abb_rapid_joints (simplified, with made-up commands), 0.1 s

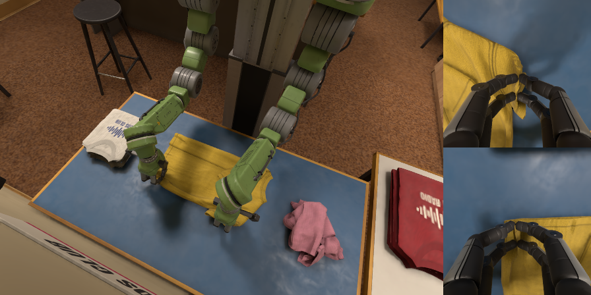R joints -5 -5 51 60 130 135 -50, 517 -160 840, 0 0 -100, -100 -7 0, 0, tips 19 -9 144, 18 5 142, -18 7 144, -18 -8 144. L joints -7 8 41 59 127 139 -45, 553 140 859, 0 0 -100, 100 2 0, 0, tips 18 9 144, 18 -6 143, -18 -8 144, -18 7 144. Torso joints 714. Base. Camera 754 165 1615, -50 -18 -85, -42 91 6
T_ROB_R: MoveAbsJ [-5.0,-4.5,50.8,60.0,129.6,134.8,-49.5], v10, fine, tool0;
T_ROB_R: g_MoveTo 0.0;
T_ROB_R: Set_thumb [18.8,-9.5,143.9];
T_ROB_R: Set_index [18.4,4.7,142.4];
T_ROB_R: Set_middle [-18.4,7.1,143.8];
T_ROB_R: Set_ring [-18.4,-8.0,143.7];
T_ROB_L: MoveAbsJ [-7.1,7.8,41.1,59.4,126.7,138.7,-45.0], v10, fine, tool0;
T_ROB_L: g_MoveTo 0.0;
T_ROB_L: Set_thumb [18.4,8.7,144.1];
T_ROB_L: Set_index [18.4,-5.6,142.9];
T_ROB_L: Set_middle [-18.4,-8.1,143.9];
T_ROB_L: Set_ring [-18.4,7.5,143.6];
Set_torso [713.7];
Set_base [0.0,0.0,0.0];

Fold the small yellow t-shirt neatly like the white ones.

T_ROB_R: MoveAbsJ [-4.9,-6.3,51.9,61.9,129.5,135.1,-49.7], v80, fine, tool0;
T_ROB_R: Set_thumb [18.8,10.4,132.7];
T_ROB_R: Set_index [18.4,-21.8,125.7];
T_ROB_R: Set_middle [-18.4,-22.8,124.6];
T_ROB_R: Set_ring [-18.4,21.2,125.8];
T_ROB_L: MoveAbsJ [-7.1,4.1,45.3,61.7,124.6,142.1,-47.4], v200, fine, tool0;
T_ROB_L: g_MoveTo 0.1;
T_ROB_L: Set_thumb [18.4,-11.6,132.1];
T_ROB_L: Set_index [18.4,21.6,125.8];
T_ROB_L: Set_middle [-18.4,22.0,125.5];
T_ROB_L: Set_ring [-18.4,-21.7,125.2];
Set_base [0.1,0.0,0.0];
